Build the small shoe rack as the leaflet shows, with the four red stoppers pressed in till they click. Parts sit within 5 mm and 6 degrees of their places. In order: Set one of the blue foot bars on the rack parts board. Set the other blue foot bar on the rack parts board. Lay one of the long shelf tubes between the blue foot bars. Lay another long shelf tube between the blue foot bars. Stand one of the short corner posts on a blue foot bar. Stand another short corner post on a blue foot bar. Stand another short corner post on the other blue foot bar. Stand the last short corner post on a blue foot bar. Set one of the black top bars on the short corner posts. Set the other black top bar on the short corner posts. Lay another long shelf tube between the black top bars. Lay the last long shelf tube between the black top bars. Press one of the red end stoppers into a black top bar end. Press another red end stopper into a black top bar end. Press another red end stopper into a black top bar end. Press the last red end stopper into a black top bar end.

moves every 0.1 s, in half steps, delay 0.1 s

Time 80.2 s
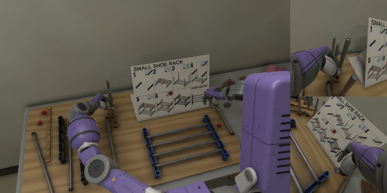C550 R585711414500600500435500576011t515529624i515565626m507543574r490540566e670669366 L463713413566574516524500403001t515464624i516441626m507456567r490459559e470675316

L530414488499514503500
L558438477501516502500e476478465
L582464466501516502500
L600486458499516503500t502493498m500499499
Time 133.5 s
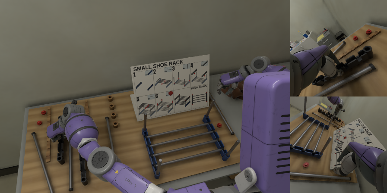C550 R605702427500600500400500508011t515528624i515565626m507543574r490540566e667667368 L404731376500600500597500525006t515468624i516437625m507456570r490459561e472673320

L522462502500512500500
L541448500500522500500m500500497r500499497
L562442500500532500500
L578436500499542498500m500500497r500499498
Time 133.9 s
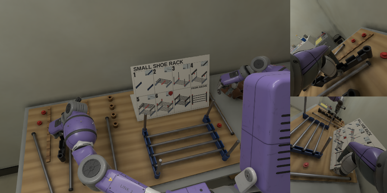C550 R605702428500600500400500508011t515528624i515565626m507543574r490540566e667667368 L411723376499600500599501514006t515468624i515437625m507456566r490458558e466670312

L592432501499548498500
L602424503499556498500
L607422503499558498500m500499498r500499499
L608422504499558498500e488470461
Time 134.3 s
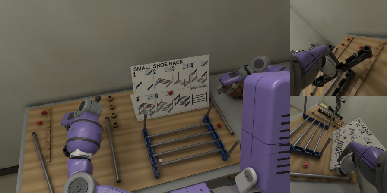C550 R605702427500600500400500508011t515528624i515565626m507543574r490540566e667667368 L430708377499600500598501478007t515468624i515437625m507456564r490457556e459666297

L610422505499558498500e492470473
L608422504498558497500
L608422504498558497500
L610424505499560498500
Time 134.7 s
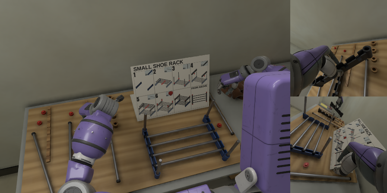C550 R605702427500600500400500508011t515528624i515565626m507543574r490540566e667667368 L453692377499600499580500440007t515468624i515437625m507455562r490457555e457660290

L610436505499558498500
L618448506501560497500
L625470506501560497500e504486520
L632484507499560498500
